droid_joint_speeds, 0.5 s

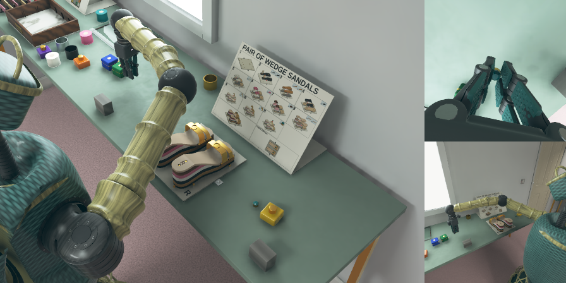R joints 103 -11 81 59 -73 -86 -21, 770 350 76, 1 1 -100, -100 0 -1, 13. Torso joints 475. Base. Camera -228 -795 1138, 58 42 -70, 59 -81 0

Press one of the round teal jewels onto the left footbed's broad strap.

[0.13, 0.50, 0.03, 0.68, 0.03, 0.01, 0.17, 0.94, 0.000, 0.000, 0.000, 0.000]
